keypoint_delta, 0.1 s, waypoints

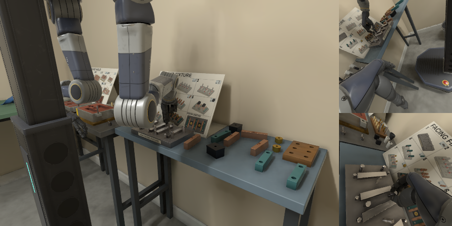R -27 320 919, 0 100 3, -3 -3 100, 2, tips 15 38 125, 24 56 126, 6 56 126, -11 43 56, -22 42 51. L -479 366 887, 0 100 0, -100 0 -1, 96, tips 15 12 123, 21 -106 124, 4 -106 125, -13 -107 122, -28 -104 102. Base. Camera 1203, -1 30 96, 100 4 0

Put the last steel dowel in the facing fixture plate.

R498501500503499504504499495t501510497i499494498m500497498r500500500l501499501 L500499500 B500500500
